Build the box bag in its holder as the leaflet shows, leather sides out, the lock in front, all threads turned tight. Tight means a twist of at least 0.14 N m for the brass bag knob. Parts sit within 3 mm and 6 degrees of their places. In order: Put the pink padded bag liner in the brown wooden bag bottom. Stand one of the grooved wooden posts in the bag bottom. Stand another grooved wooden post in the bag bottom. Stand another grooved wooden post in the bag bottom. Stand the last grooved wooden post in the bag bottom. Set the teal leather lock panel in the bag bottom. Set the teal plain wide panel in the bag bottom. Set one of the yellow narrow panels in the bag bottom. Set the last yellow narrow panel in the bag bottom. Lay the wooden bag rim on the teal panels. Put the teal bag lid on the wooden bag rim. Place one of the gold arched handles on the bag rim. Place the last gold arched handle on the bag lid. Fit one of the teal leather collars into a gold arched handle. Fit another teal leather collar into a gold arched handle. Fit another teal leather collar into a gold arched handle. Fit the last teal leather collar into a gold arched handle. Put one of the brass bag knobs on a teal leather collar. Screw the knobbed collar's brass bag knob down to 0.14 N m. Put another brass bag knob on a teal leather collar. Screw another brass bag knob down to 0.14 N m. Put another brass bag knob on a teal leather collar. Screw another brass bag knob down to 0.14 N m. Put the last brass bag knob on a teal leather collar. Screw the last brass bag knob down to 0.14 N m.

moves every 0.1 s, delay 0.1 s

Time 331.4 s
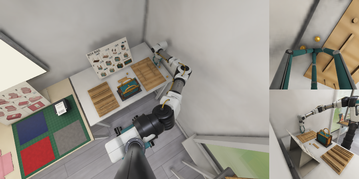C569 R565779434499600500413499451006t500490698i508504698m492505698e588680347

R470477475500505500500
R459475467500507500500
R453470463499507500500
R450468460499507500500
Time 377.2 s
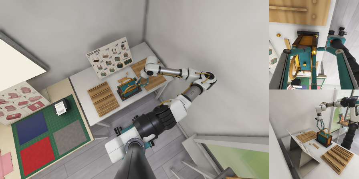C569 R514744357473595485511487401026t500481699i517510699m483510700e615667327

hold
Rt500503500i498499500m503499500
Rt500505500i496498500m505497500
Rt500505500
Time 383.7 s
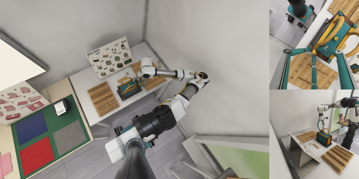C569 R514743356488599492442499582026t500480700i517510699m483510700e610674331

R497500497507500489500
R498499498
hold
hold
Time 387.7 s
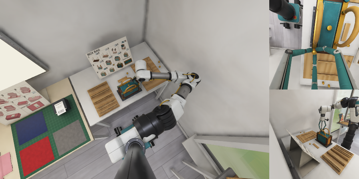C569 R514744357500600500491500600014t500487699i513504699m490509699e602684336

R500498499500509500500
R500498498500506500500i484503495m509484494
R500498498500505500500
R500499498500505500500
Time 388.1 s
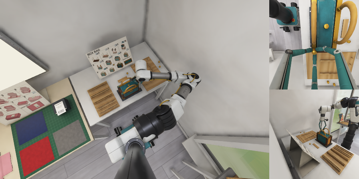C569 R514744357500600499501501600014t500487699i513505699m490508699e602684335

R499499498500505500500i488497496m508484494
R499499498500505500500t500512496i492492497
R499498498500505500500
R499498498500504500500i492491497m509484494
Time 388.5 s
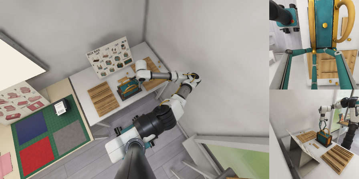C569 R514744357500600499507501600014t500486699i509511698m490507698e602684335

R499498498500504500500
R499499498500504500500
R499499498500505500500i492491497
R499499498500506500500
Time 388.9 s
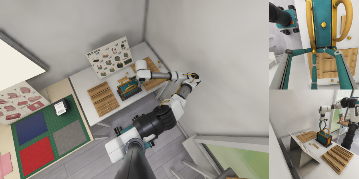C569 R514744357500600499511501599013t500486699i510510698m490507698e602684335

R498499498500509500500t500512496i493491497m508485495
R498499498500511500500
R498499498500513500500
R499499498500513500500
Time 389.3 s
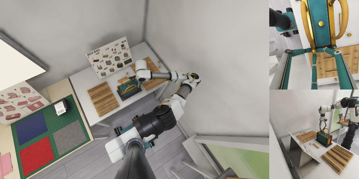C569 R514744357500600499521501598013t500486699i511508699m491507698e602685335

R498499498500514500500
R498499499500512500500i489489495m509495496
R498499499500509500500m509498497
R499499499501507500500t500508497i492490496m505506500
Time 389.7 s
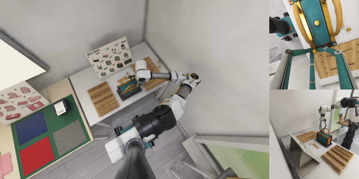C569 R514744356499600499535501594013t500488699i513509699m490496696e602685335

R499499499501505500500i492489496m506507500
R499499500500505500500i491488496m507506499
R499499500500504500500i487487494m508506498
R499499500500506500500t500508497i486487494m510506498
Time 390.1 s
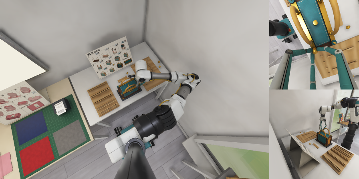C569 R514744356499600499540501591013t500489698i516507699m490499697e602685335

R499499500500509500500t500509497
R499499500500511500500t500510497i485487494m512506498
R499499500500513500500m513506498
R499499500500513500500i485488494m512506498
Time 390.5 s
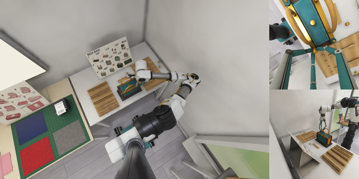C569 R514744356499600499549501587012t500489698i517506699m491500697e602685335

R499499501500513500500t501508497i484490494m511507498
R499499501500511500500t501506498i485491494m509507498
Rt501505498i485492494
Rt501505499i484493495m508506499
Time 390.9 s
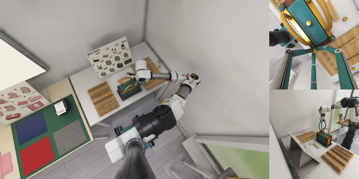C569 R514743357499600499561501579012t500490698i518505700m492502697e602686335

Rt501505498i483493494
Rt501506498i480493493m509505498
Rt501506498i482494494
R499499499
hold
Rt501505498i481495494m509503498
hold
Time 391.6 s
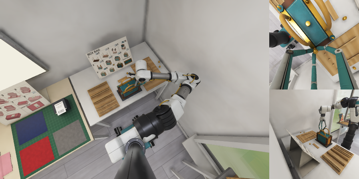C569 R514744356499600499562501579012t500490698i518506699m492504697e602686335

hold
R499499499t501504499i481494494m510502498
hold
Rt501504499i480495494
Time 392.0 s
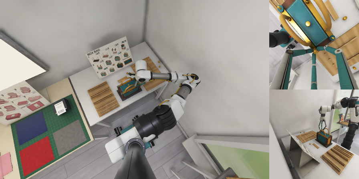C569 R514744356499600499562501579013t500490698i517507699m491505698e602686335

hold
hold
R501499501500497500500t501502499i490497497m507501498
R501499503501493499500t500501500i499500500m501500500
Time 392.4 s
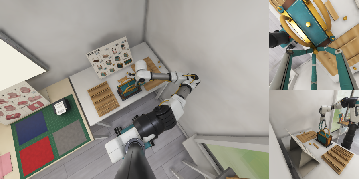C569 R514744356499600499562501579013t500490698i516508699m490505699e602686335

R501499503501491499500t500499500i501500500m499500500
R500499502501487500500t500499500i501501500m499502500
R499499501501472500500t500499500i502502500m499503500
R499499500500454500500t500499500i503502500m499503500
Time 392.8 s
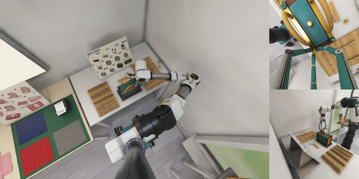C569 R514744357500600499552501585018t500487699i518508700m488505699e602686335

R499499500500440500500t500499499i501501500
R500499499500435500500i499499500
R500499499500433500500i498499500
R500498498500436500500i498499500
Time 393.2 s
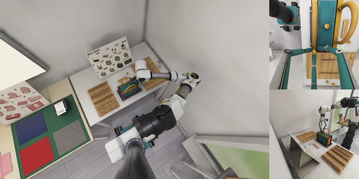C569 R514744357500600499489501599021t500485698i519509700m487507699e602685336

R499499498500454500500
R499499498500475500500t500498501m498501500
hold
hold
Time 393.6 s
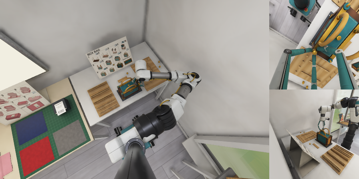C569 R514744357500600499443501582022t500484698i518508700m486508699e602683336

Rt500498500i500501500m499501500
Rt500498501i499501500
Rt500498501m499501501
hold
R499498500
hold
R498498501
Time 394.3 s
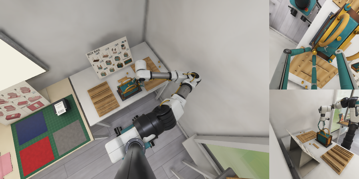C569 R514744357500600499443501582025t500481700i517509700m483510700e602683336

hold
hold
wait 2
Rt500505500i495498500m505497500
hold
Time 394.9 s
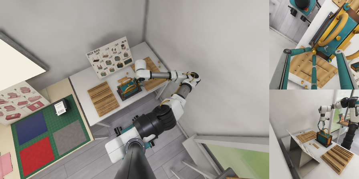C569 R514744357500600499443501582025t500481700i517509700m484510700e601684336

Rt500501499i499499499m502499499
Rt500505498i494496498m506496497
Rt500506498m507496497
Rt500507498i492495497m509495497
Rt500509497i488493495m512493495
Rt500511497i487492495m514492495
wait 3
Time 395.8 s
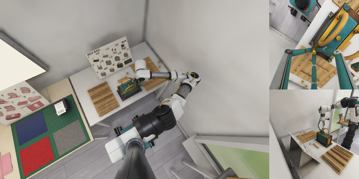C569 R514744357500600499443501582014t500486699i512507699m489506699e601684336

R499499498500504500500t500509497i488493495m512493495
R499499498500509500500
R499499498500512500500
R499498499500514500500
R499498499500514500500
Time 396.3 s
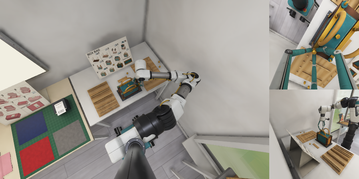C569 R514744357500600499449501586014t500486699i512507699m489507699e601684336

R499498499501514500500t500510497i486493495m513492495
R499499499501514500500t500511496i484493494m513491495
R499498498501514500500i483494494
R499498498500514500500i483495494m511490495
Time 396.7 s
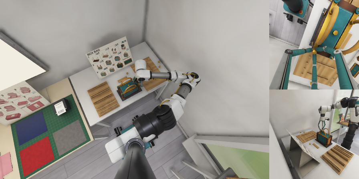C569 R514744357500600500463500593014t500486699i513505699m491507699e601684336

R499498499500513500500
R499499499500511500500
R499499499500508500500t500512496i481496494m510488495
R499499499500506500500
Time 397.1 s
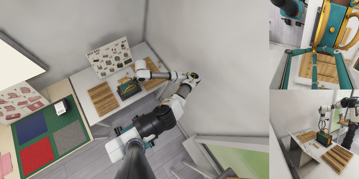C569 R514744357500600499477501597014t500486699i513505699m491508699e601684336

R499499499500505500500i481498494m511486494
R500499499500505500500
R500498499500505500500t500511496i483499494m510486494
R500498499500508500500
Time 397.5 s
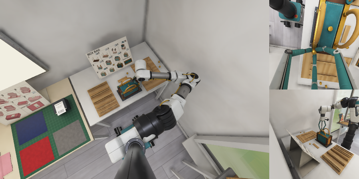C569 R514744357500600499484501599014t500486699i512504699m490508699e601685336

R500499499500510500500i482501495m509485495
R500499499500510500500i481501494m510484494
R500498499500508500500
R500498499500506500500
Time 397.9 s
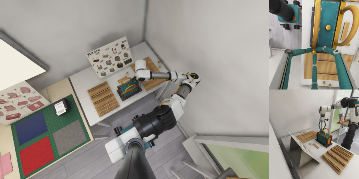C569 R514744357500600499493501600013t500487698i512504699m490508699e602685336

R500498499500505500500i480502494m510483494
R500499499501505500500
R500499499501505500500m509482494
R500498499500505500500
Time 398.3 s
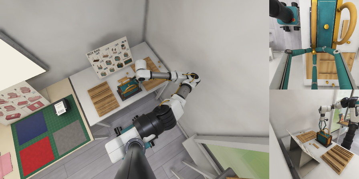C569 R514744357500600499499501600013t500487698i512504699m490508699e602685336

R500498499500505500500
R500498499500505500500
R500499499500499500500
hold
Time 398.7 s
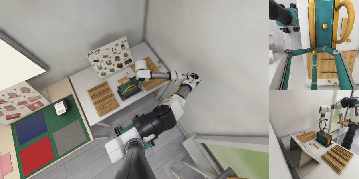C569 R514744357500600499505501600013t500487698i512504699m489508699e602685336

hold
hold
hold
R500498499500504500500
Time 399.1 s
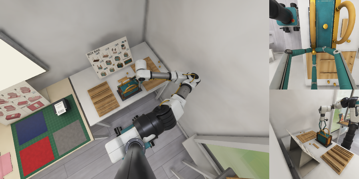C569 R514744357500600499502501600013t500487698i511504699m488507699e602685336

R500498499500506500500
R500498499500509500500
R499498499500509500500
hold
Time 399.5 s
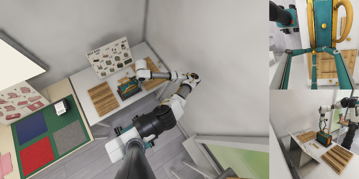C569 R514744357499600499508501600013t500487698i512504699m488507699e602685336

hold
Ri482503494m511482493
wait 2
Rt500505499i491501498m506491497
R500498499t500501500i500500501m501500500
Rt500499500i501501500m499500500
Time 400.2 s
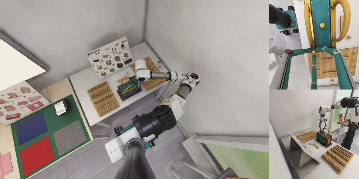C569 R514744357499600499512501599014t500486698i511504698m488508699e602685336

Rt500499500i501501500m498500500
Rt500498499i501502499m498500499
Ri502502500m498501500
Rt500497500i502502500m498502500
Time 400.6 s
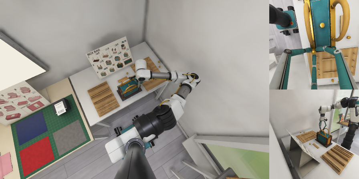C569 R514743357499600499513501599019t500483698i514505699m486508699e602685336

Ri503502500m497502500
Ri502503500
Rt500499501
Rt500499501i501502501
